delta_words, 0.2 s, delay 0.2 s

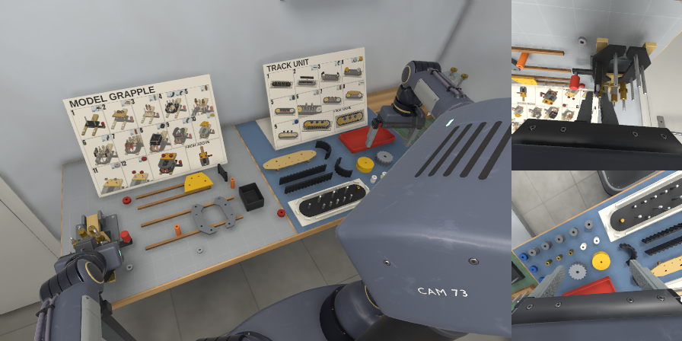R 426 587 676, 0 100 0, -100 0 -6, 110. L -337 636 334, -28 68 68, -92 0 -38, 13. Base. Camera 749, 3 73 68, 100 -4 0

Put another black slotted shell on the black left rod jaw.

R right 0 tipaway 0 L right 43 up 28 away 56 tipnear 7 ccw 2 tipright 3 open 7 B500500500
